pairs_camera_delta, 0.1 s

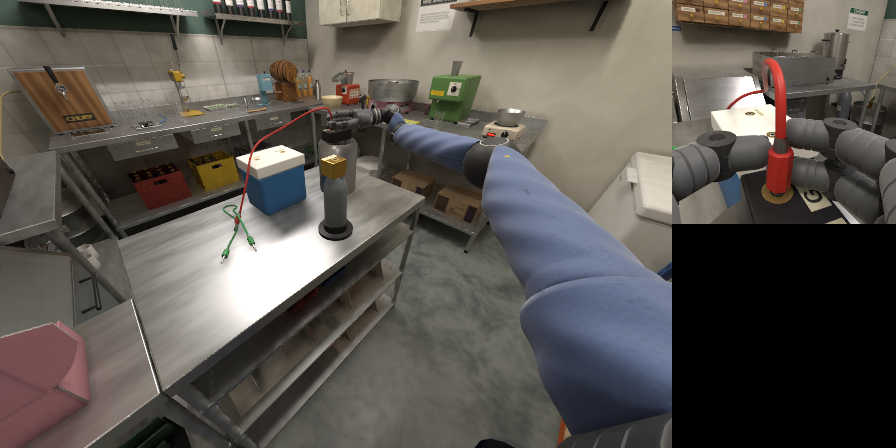R -32 -389 866, -97 20 -14, -24 -59 77, 7, tips 0 -19 158, 15 8 159, -15 13 160. Base. Camera 1343, 0 -80 -60

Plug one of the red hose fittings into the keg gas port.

position x=-1 y=-2 z=-2 rotation rx=+0.0 ry=+0.1 rz=-0.1 grip=+3 thumb thumb_x=+0 thumb_y=-1 thumb_z=+0 index index_x=+0 index_y=+11 index_z=+1 middle middle_x=+0 middle_y=+6 middle_z=+0 | base forward=+0 left=+0 turn_left=+0.0
